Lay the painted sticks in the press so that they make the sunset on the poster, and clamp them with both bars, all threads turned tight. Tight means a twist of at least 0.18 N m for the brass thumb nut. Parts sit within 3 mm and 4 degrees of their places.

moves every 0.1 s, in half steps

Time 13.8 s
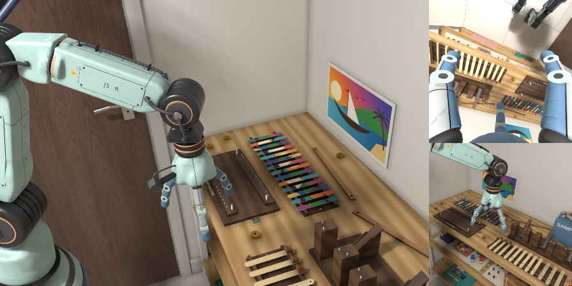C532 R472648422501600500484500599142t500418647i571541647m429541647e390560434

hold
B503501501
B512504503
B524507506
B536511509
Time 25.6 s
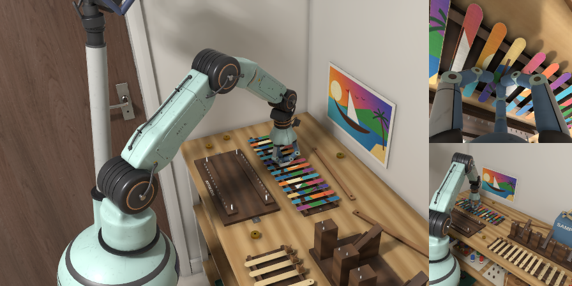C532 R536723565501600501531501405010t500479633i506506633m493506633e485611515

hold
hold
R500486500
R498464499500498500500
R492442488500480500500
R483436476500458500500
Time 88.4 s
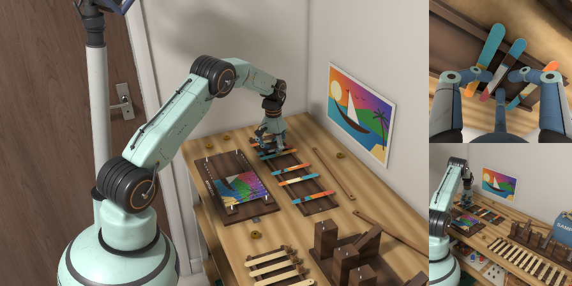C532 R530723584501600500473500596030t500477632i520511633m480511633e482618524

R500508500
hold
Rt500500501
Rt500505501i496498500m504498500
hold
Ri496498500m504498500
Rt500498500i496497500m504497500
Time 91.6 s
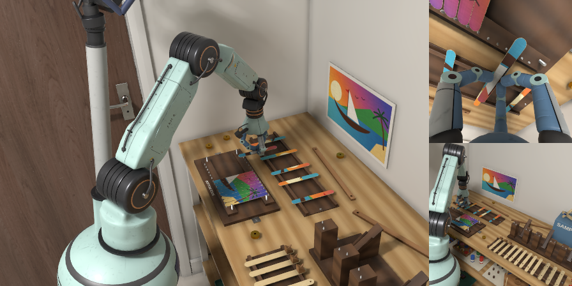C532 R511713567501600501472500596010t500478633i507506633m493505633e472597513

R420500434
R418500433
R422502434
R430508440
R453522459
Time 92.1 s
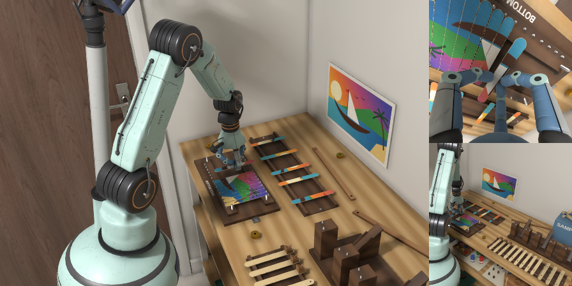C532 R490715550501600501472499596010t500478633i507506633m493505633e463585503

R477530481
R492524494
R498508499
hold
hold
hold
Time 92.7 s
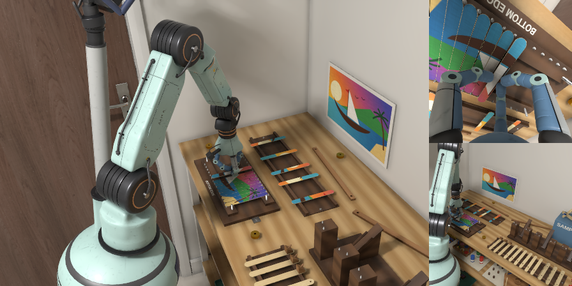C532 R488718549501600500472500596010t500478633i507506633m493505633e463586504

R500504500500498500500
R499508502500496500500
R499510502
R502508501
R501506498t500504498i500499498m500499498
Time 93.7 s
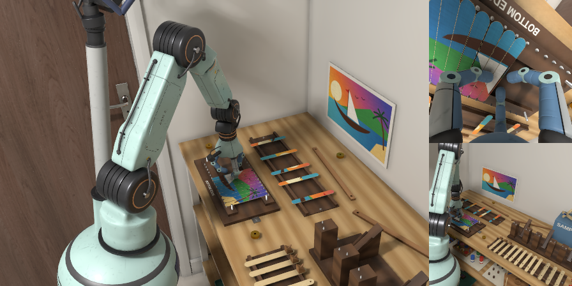C532 R488721549500600500470500595028t500478632i519511632m481511632e464587505

R500496500
R504480498
R514464493
R540464476
R570476459
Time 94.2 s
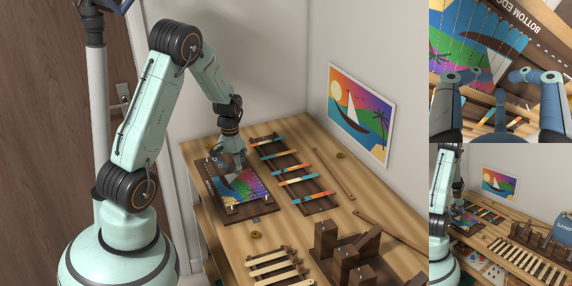C532 R492715546501600500470500595031t500477632i520512632m480512632e463584501

R589488449502502501500
R596496447
R594500448
R593502447
R593502447498502499500
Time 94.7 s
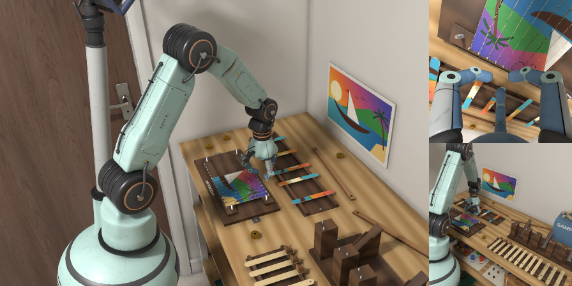C532 R515713533500600501471499596031t500477632i520512632m480512632e472587494

R594500445
R596500447
R593502447
R590506447500502497500
R583512452
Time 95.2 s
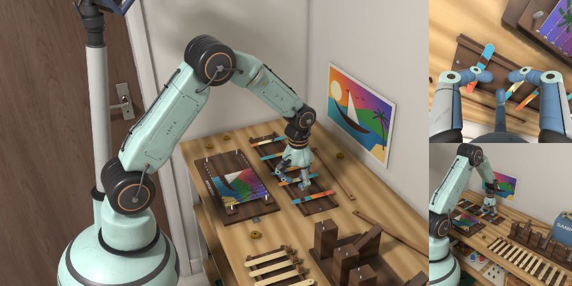C532 R543714517500600501472499596031t500477632i520512632m480512632e484594490

R558524467
R527536483
R508526496
hold
hold
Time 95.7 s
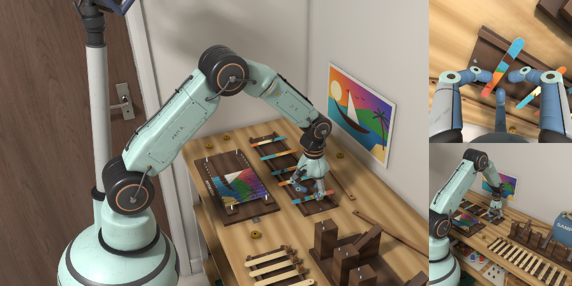C532 R551719512500600501473499596031t500477632i520512632m480512632e490600489

hold
hold
R500510500
R500520500
R500522500
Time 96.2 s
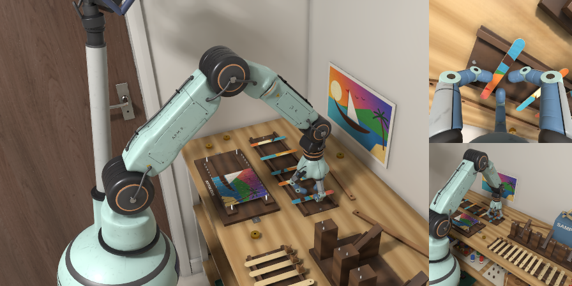C532 R551721512501600501473499596031t500477632i520512632m480512632e491601489

R500516503
R500508503
R500502500
hold
Rt500506500i496498500m504498500
hold
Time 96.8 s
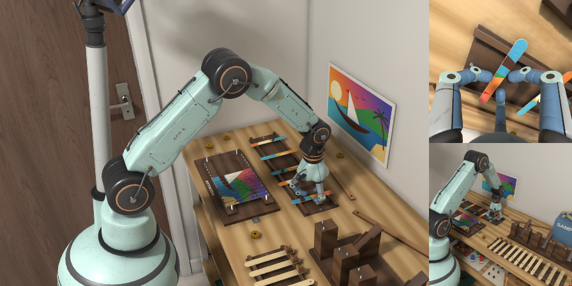C532 R551724512501600501473499596030t500477632i520512632m480512632e492602490

Ri496498500m504498500
Rt500499500i496497500m504497500
Ri496497500m504497500
R500502500i496497500m504497500
Ri496497500m504497500
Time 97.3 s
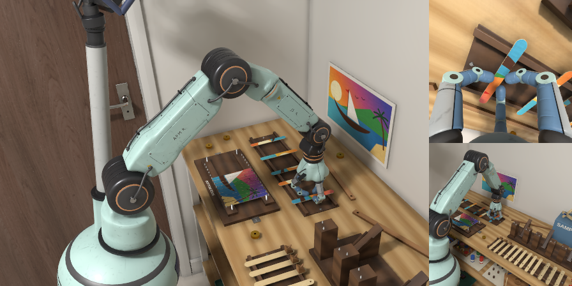C532 R551724513501600501473499596020t500479633i514509633m486509633e492602490

Ri496497500m504497500
Ri496497500m504497500
Ri496497500m504497500
Ri495496500m504497500
Rm504496499
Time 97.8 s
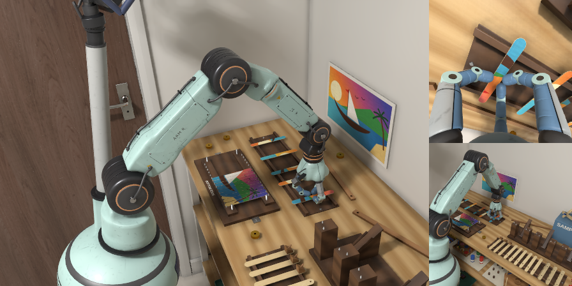C532 R551723513501600501473499596014t500478633i509507633m491507633e492602490

Ri495496499m505496499
Ri495496499
Rt500503499i499497498m501498499
Rt500506497i497496496m503497496
Ri496496495m504496495
Rm504496496
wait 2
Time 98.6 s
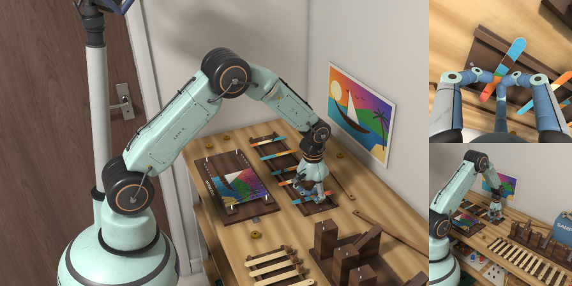C532 R551723512501600501473500596010t500479632i507506633m493506633e492602490

R500486500
R496468502
R477452515
R453450529
R432468542
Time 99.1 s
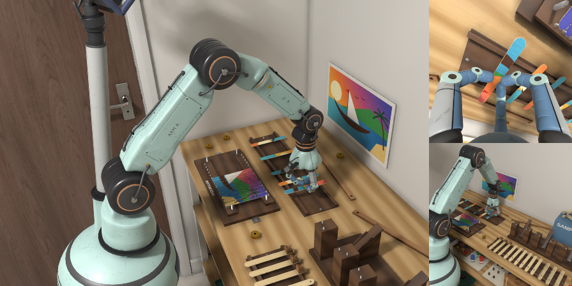C532 R544714517501600501473500596010t500479633i507505632m493505632e486595489

R420488551499500502500
R414498554
R413500555
R414500554
R412500554500498500500
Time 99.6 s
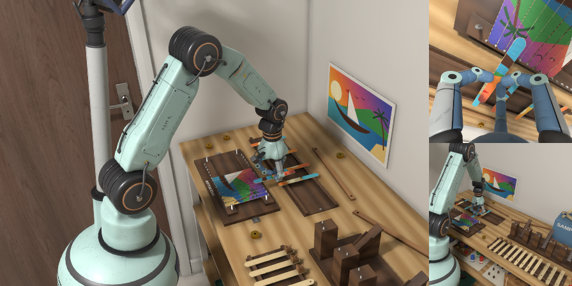C532 R523713530501600500473500596010t500479633i507505632m493505632e475588494

R412500554
R413500555
R414500554
R414500554
R416504552
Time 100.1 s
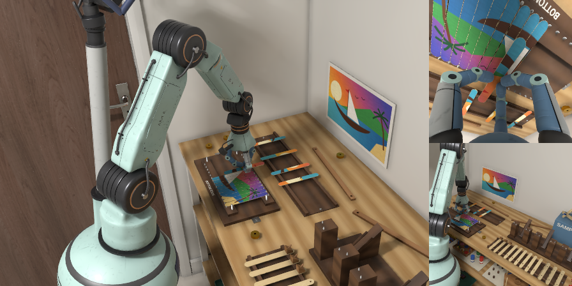C532 R497713547501600500472500596010t500479633i507505632m493505632e465585500

R425510547
R448522532500498503500
R473530517
R492522506
hold
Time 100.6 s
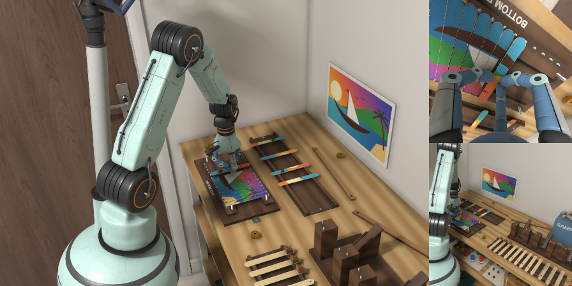C532 R487719553500600500471500596010t500479633i507505632m493505632e463587506

hold
hold
R500500500
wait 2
R500504500
R499508502
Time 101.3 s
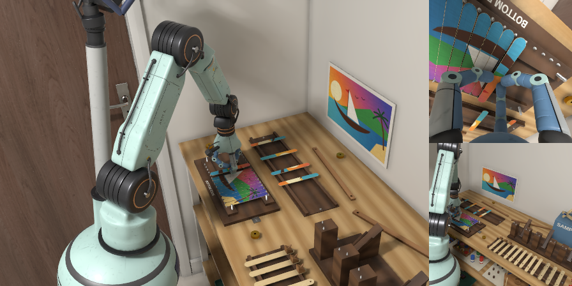C532 R487719553500600500471500596010t500479633i507505632m493505632e463587507

R499510502
R500510500i496496497
Rt500504498i500498498m500499498
R500504500t500501499i507503500m493503500
Rt500499499i513506500m488506500
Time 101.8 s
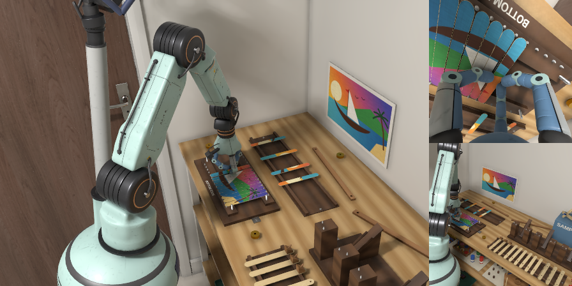C532 R487721553500600500471500596014t500479633i509507632m490507632e464588508

Rt500498500i514506501m487506501
Rt500498500
Ri504502500m496502500
R500496500m499500500
R503482500
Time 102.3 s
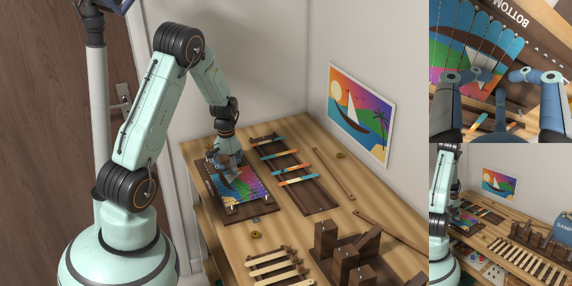C532 R487720553500600500471500596031t500477632i520512632m480512632e464588508

R510468500i499500500
R537466499
R567472498
R587486499
R597496499
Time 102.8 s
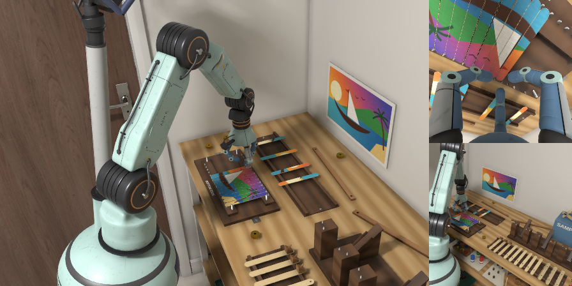C532 R503713553500600500471500596030t500477632i520512632m480511632e466588504

R598500497501500498500
R598500497
R597500499
R597502499
R592508498
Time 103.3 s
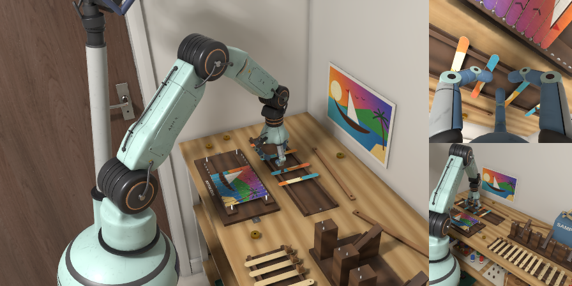C532 R530714552500600501471499596030t500477632i519512632m480511632e478597505

R582516498
R555526499
R524532499
R506522499
hold
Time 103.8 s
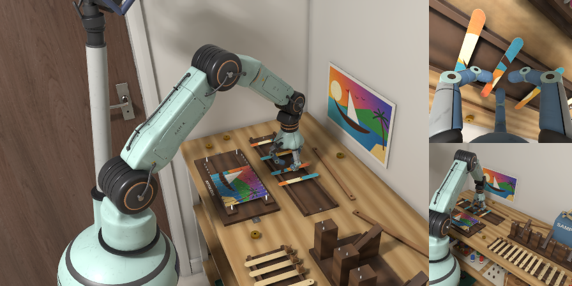C532 R540720552500600501471500596030t500477632i519512632m480511632e486605507

hold
hold
hold
R500510500
R500522500
R500522500
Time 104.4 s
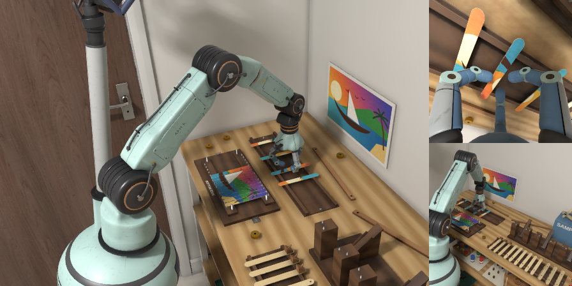C532 R540722552501600501471500596030t500477632i519512632m480511632e486606508

R500516500
R500508500
hold
R500500500t500505500i496497500m504498500
hold
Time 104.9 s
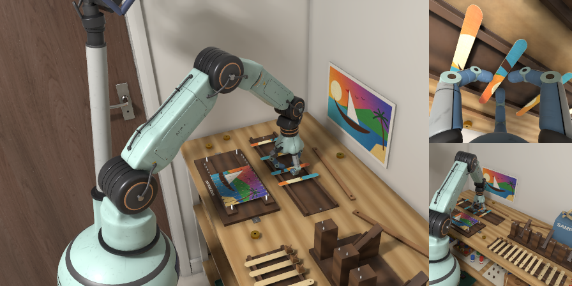C532 R540724552501600501471500596029t500478632i519511632m480511632e487607508

Rm504498500
Rt500499500i496497500m504498500
Ri496497500m504497500
Ri496497500m504497500
Ri496497500m504497500
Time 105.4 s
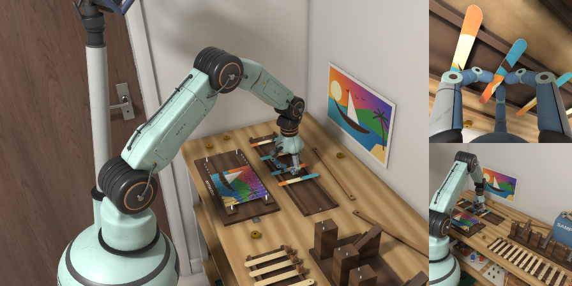C532 R540724552501600501471500596020t500479633i514508633m486508633e487607508

Ri496497500m504497500
Ri495497500m505497500
Rm505497500
Ri495496499m505497499
Ri495496499m505496499
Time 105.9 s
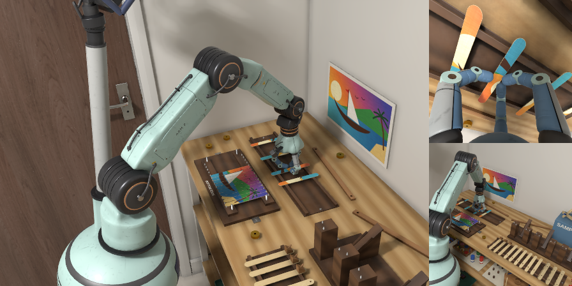C532 R540723552501600501471500596013t500478633i509506633m492506633e487607508

Rm505496499
Rt500503499i499498499m501498499
Rt500506498i497497496m504497496
Ri496497496
hold
Rt500505498
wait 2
R500486500
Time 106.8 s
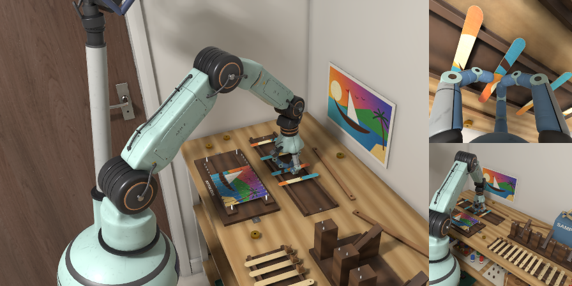C532 R540723552501600500471500596010t500479633i507506633m493506633e487607508

R494468501
R472454503
R445452507
R420466509
R404488509
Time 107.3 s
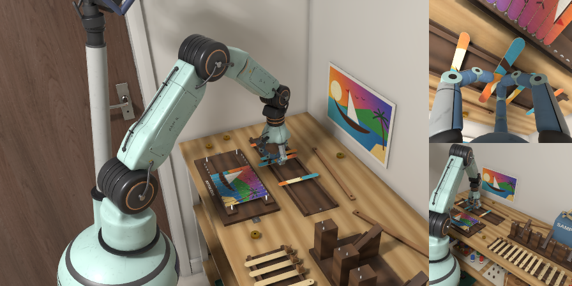C532 R526713553501600501471499596010t500479633i507505633m493506633e479597506

R397498509
R399500510
R396500510
R399500510
R401504510
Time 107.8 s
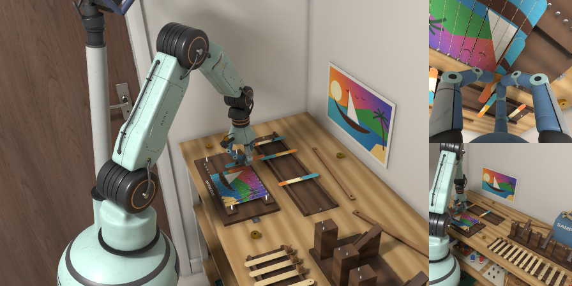C532 R498713556501600501471500596010t500479633i507505633m493506633e466588505

R407510509
R437522505
R472530503
R490522502
hold
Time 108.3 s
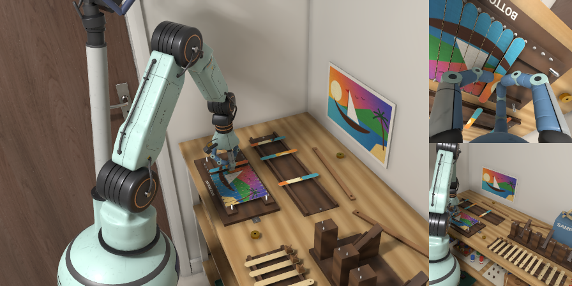C532 R486719557501600501471500596010t500479633i507505633m493506633e462588508

R500500500
hold
hold
R500504500500502500500
R497508500500504500500
R497510500
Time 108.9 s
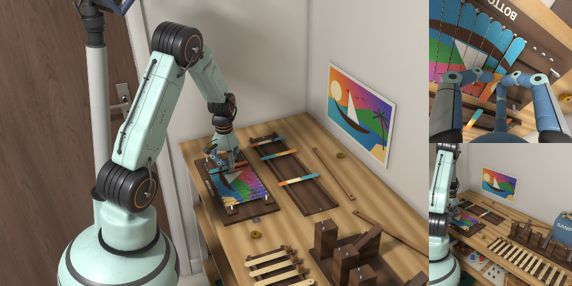C532 R486719557500600501473499596010t500479633i507505633m493506633e463588509

R500508500500502500500
R500506500t500503498i500499498m500498498
R500504500t500501499i507503499m492503499
Rt500499500i512506500m488505500
Rt500498500i513506501m487506501
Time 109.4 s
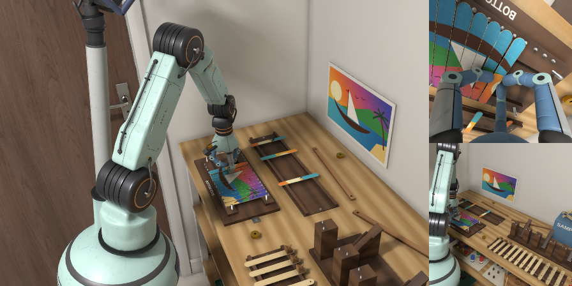C532 R486721557500600501473499596017t500479633i512508632m488508632e463589510

Rt500498500m491504501
Ri504502501
R502496501i501500500m499500500
R503478503500504500500
R506462505500514500500
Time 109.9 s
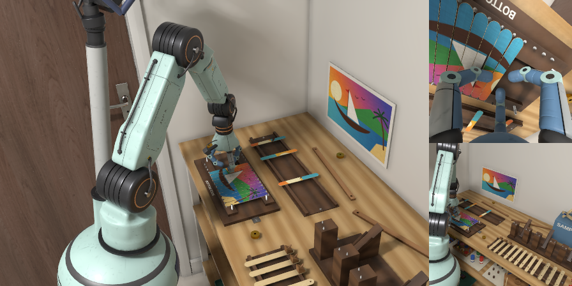C532 R486719558500600501475500597030t500477633i520511633m480511633e463588509

R520466519500546500500
R535478534499578502500
R543490543499594502500
R544498544500598500500
R547500544501600498500
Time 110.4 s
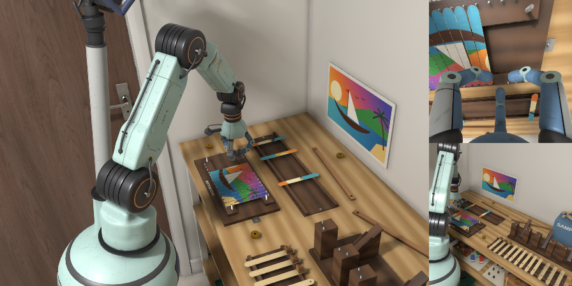C532 R495713566500600500543500590030t500477633i520511633m480511633e465591511

R547500544501600498500
R544502544500600500500
R544502544500600500500
R545500542501600498500
R545500542501600498500
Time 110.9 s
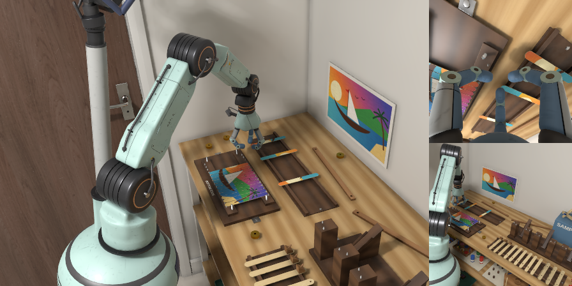C532 R506713577500600500596500527030t500477633i520511633m480511633e470600518

R545500542500600500500
R544502544500602500500
R544502544501600498500
R544500544501600498500
R545504542501598498500
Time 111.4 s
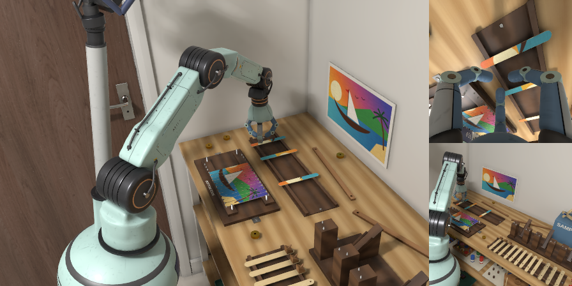C532 R520713590500600500571500430030t500477633i520511633m480511633e476613526

R541512539500590500500
R528526526500564500500
R514536514501534498500
R505524504501512498500
R500508500
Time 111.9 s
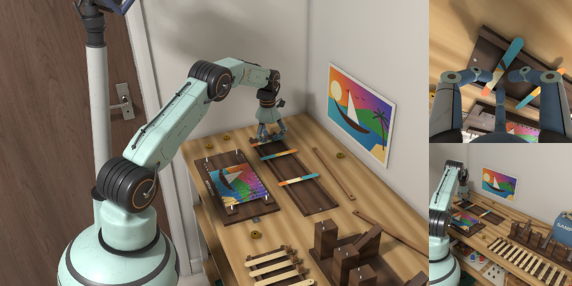C532 R526719596500600500528500404030t500477633i520511633m480511633e479624531

hold
R500500500
hold
hold
R500512500
R500522500
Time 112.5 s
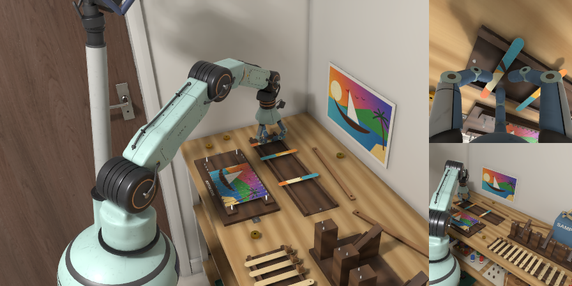C532 R526721596500600501529500404030t500477633i520511633m480511633e479625531

R500522500
R500516500
hold
R500502500
Rt500505500i495498500m504498500
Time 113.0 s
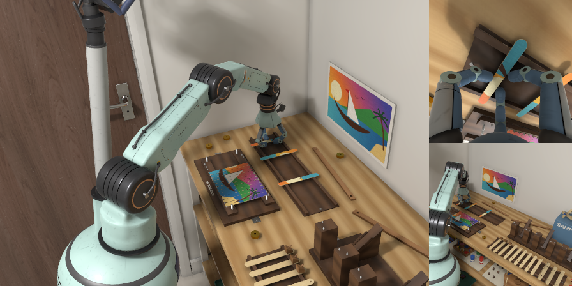C532 R527724596500600501529500404030t500477633i520511633m480511633e480627531

hold
Rt500505500i496498500m504498500
Rt500499500i496497500m504497500
Ri496497500m504497500
Ri495497500m505497500
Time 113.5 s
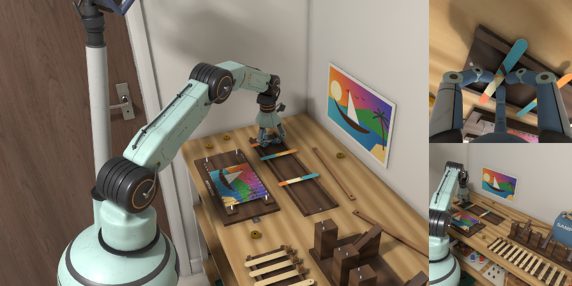C532 R527724596500600501529501404021t500479633i515509633m485509633e480627531

Ri495497499m505497499
Ri495497499m505497499
Ri495496499m505497499
Rm504497500
Ri496496500m504496500
